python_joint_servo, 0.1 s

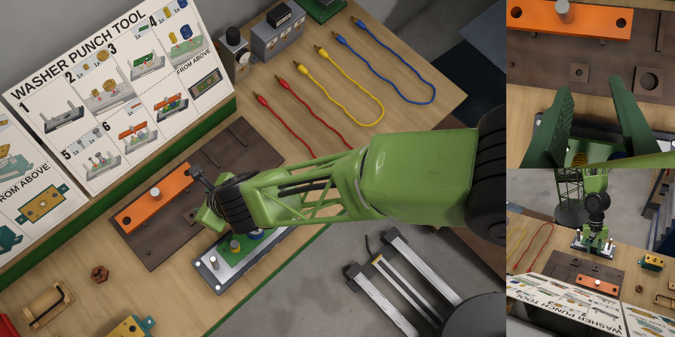R joints -6 51 94 130 -11 58, 1040 61 129, 48 -10 -87, -9 -99 6, 38. Torso joints 794. Camera 817 308 1118, 15 -34 -93, -92 -39 0
arm.servo_j([-0.098, 0.893, 1.636, 2.264, -0.191, 1.009])
arm.gripper.move(0.038)
torso.move(0.794)

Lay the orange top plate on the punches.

arm.servo_j([-0.126, 0.923, 1.561, 2.214, -0.344, 1.185])
